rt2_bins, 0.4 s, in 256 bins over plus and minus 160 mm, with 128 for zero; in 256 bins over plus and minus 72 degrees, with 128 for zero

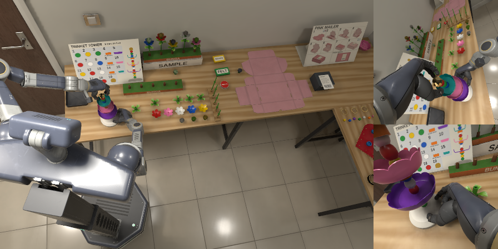R 505 29 34, -5 77 -64, 100 7 1, 29, tips 18 17 124, 16 78 125, 6 44 72, -9 41 64, -22 39 58. L 501 67 299, 0 1 -100, -75 66 1, 39, tips 15 -20 124, 24 -74 125, 7 -73 125, -10 -40 66, -21 -39 59. Base. Camera -198 -405 1685, 41 -1 -91, 17 -98 8

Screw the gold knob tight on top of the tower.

0 128 128 128 128 128 128 174 128 128 128 128 128 128 128 128 128 128 128 128 128 128 128 128 128 128 128 128 187 151 128 128 128 128 128 128 128 128 128 128 128 128 128 128 128 128 128 128
